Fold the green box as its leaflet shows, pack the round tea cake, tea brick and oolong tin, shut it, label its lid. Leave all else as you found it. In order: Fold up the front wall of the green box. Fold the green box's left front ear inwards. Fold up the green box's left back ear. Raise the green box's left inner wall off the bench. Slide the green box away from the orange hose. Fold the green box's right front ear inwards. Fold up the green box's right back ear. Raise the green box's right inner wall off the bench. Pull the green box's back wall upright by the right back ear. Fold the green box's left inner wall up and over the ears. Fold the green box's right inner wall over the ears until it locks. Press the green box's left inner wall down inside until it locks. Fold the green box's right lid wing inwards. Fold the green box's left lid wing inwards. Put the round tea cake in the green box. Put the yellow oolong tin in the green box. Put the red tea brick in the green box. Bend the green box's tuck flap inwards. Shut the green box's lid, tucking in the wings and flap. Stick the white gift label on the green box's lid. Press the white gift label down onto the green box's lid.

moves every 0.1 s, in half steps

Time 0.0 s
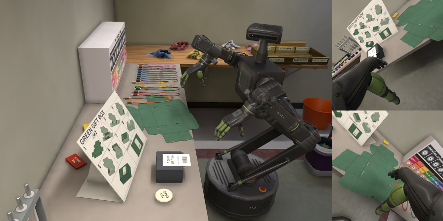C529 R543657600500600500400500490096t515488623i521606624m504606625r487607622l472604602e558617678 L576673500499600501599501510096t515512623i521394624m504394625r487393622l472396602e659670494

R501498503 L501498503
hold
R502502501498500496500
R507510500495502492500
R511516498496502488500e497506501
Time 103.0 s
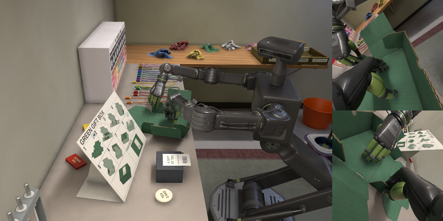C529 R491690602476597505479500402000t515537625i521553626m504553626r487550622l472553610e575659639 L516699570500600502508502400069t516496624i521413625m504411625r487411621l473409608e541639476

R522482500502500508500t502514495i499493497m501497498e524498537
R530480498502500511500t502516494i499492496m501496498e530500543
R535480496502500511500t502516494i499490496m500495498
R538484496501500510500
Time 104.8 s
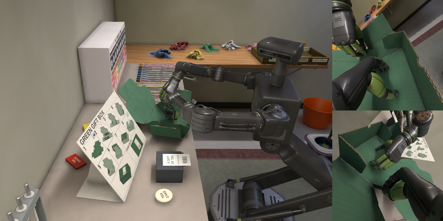C529 R506684602459591510476500403000t516539624i521552626m504554626r486548622l472549610e590662656 L516699571500600502504502400069t519497624i521414625m504412625r487411621l473409608e541640477

R510506506499506494500 L503528499497508501500
R508504505 L503528499
R505504503500502496500i499492497m501492496
L504528498496502500500
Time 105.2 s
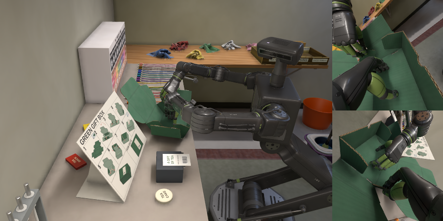C529 R507684602460591511473500404000t515539625i521552626m504555626r487547622l472549610e591662657 L516699571500600502502502400069t518498624i520415625m504411625r487411621l473409608e541641477

R505504503
hold
L504526498
L505522496
L505520496
L504516498
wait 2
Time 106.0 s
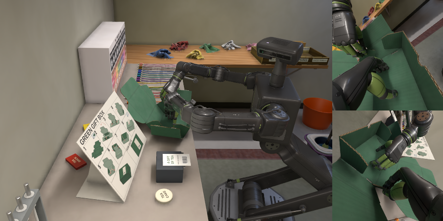C529 R507684602460591511473500404000t515539625i521552626m505555626r487547622l472549610e591662657 L516699571500600502501502400068t517497624i521415625m504411625r487411621l473409608e541641477

R514506500501500498500
R524508496500498500500 L504518498
R527510496500498500500
R528512494503498499500t500515494m500491496r500501501 L505520496
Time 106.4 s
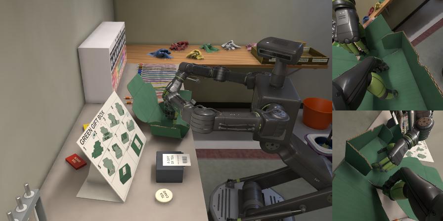C529 R510685601457590510475499403000t515539625i521552626m505555626r487545620l472549610e593663659 L516699571500600502501502400068t517497624i521415625m504411625r487411621l473409608e541641477

R524514492503498499500
R523516491501496498500t500516494r500504502 L503522495
R522520488
R522522488502496497500r499506503
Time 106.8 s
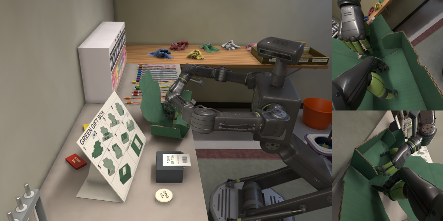C529 R514686599454588510477499403000t515539625i521552626m504554626r488542619l472549610e596664661 L516699571500600502501502400068t516496624i520414625m504410625r487411621l473409608e541641477

R519524488502496497500 L502524497
R515526488500498496500i499491496r498509505
R510522492 L503526495
Ri499490496r497512507
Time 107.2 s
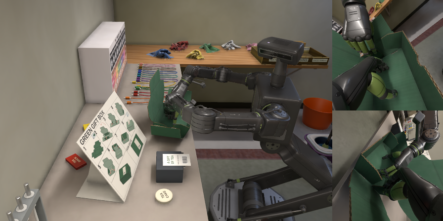C529 R517687597453587510478499402000t515539625i521552626m504553626r489541617l472549610e597665661 L516699571499600502501502400068t516496624i520414625m504410625r487411621l473409608e541641477

hold
hold
R503520499
R506522499 L503520492
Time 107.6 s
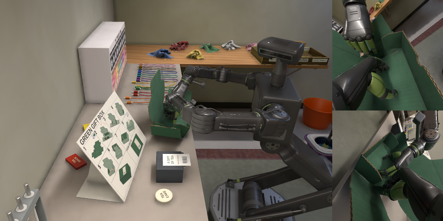C529 R517687597452587510478499402000t515539625i522552626m504553626r489541617l472549610e597665661 L516699571499600502501502400068t516496624i520414625m504410625r487411621l473409608e541641477

L498488477
Rt501517494m500492496r497513508 L494450461e510472469
R502518501502500494500 L491414459t500501500e514456466
R502518501 L492402460500498500500t500507500i500494500m500495500r500494500l500495498e516456467
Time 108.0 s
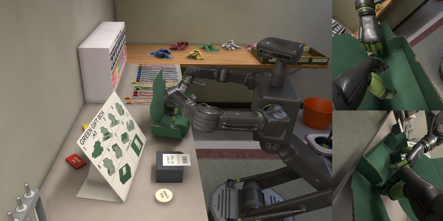C529 R518688596452587510478499402000t515540625i522553626m503553626r489540617l472549610e598665662 L515690564500600500501500400069t515495624i521411626m504410625r487411621l473409608e543636472

L495406464501490498500t500517498i500483498m500484500r500486500l499487494e519458467
L498414466502478497500m500484500e522456465
L501432465504470498500t500511499i500490499
Rt501517493i498489495m502491495r497515507 L502450463507466497500i500498500r500494500
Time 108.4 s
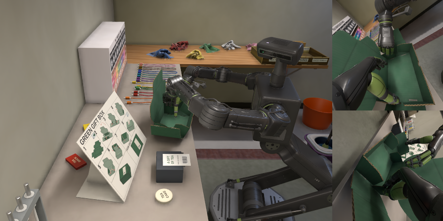C529 R518688597452587510478500402000t515540625i522553626m503553626r489540618l472549610e597665662 L515670555501600503519503402096t515512623i521394624m504394625r487397622l472396602e548627463

L501460461507464497500
L501464461505464496500
L502466459505464496500
L502468456505464496500e534478458
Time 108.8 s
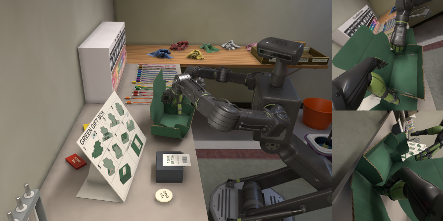C529 R517688596452587510478500402000t516540624i520553626m505553626r489540617l472549610e597665662 L515662546502600508545507411096t515512623i521395624m504394625r487393622l472396602e554622453

L502474452506464494500e538480455
L503478447507466493500
L503484440508466491500
L501488434508466491500
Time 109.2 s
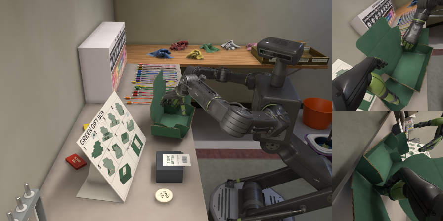C529 R518688596452587510478500402000t516540624i520553626m505553626r489540617l472549610e597665662 L516658534505599516568508427096t515512623i521395624m504394625r487393622l472396602e563620443

L500490433508466491500
L500490433508466491500
L500490436508466491500e540512459
L499490438509466489500e541512462
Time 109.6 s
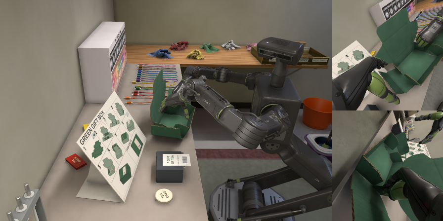C529 R518688596452587510478500402000t516540624i520553626m505553626r489540617l472549610e598665662 L516656519507597524585507448096t515512623i521395624m504394625r487393622l472396602e572624432

L496490438509466489500i500499500
L497496441509468489500
L498516451516474489500
L496542465524482489500
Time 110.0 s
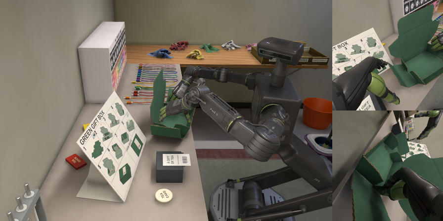C529 R518688596452587510478500402000t516540624i520553626m505553626r489540617l472549610e597666662 L516658507508592537595504469096t515512623i521395624m504394625r487393622l472396602e580630424

L497564479530492490500
L498570489531498492500
L498544496520500494500
L499514502
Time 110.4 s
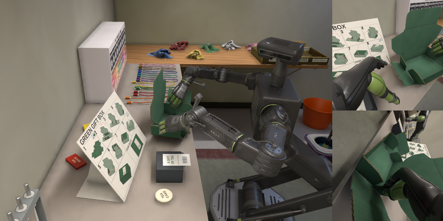C529 R518688596452587510478500402000t516540624i520553626m505553626r489540617l472549610e597666662 L515669505512584553596505472096t515512623i521395624m504394625r487393622l472396602e585641419

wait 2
L499498502
Ri500487495
L498498503
L496500507
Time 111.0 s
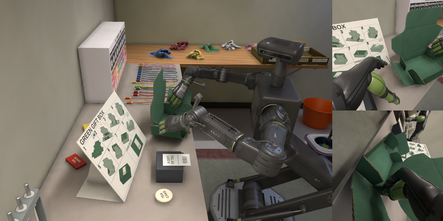C529 R518688596452587510478500402000t516540624i522553626m505553626r489540617l472549610e597666662 L515669505512584553596505472096t515512623i521395624m504394625r487393622l472396602e585641419

hold
Ri497489496m500490495
hold
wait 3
Ri499488495
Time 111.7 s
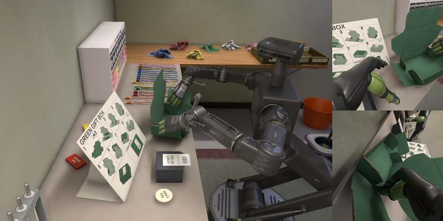C529 R518688596452587510478500402000t516540624i521553626m504553626r489540617l472549610e597666662 L515669506512584553596505472096t515512623i521395624m504394625r487393622l472396602e585640419

L501504503
L504526512
L508546521
L508542531502500501500
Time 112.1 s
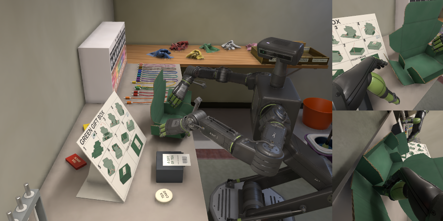C529 R518688596452587510478500402000t516540624i522552626m504553626r489540617l472549610e597666662 L516676509512584553596505472096t515512623i521395624m504394625r487393622l472396602e584641419

L512526541e485488509
L516500557503500499500
L518476568
L521474575
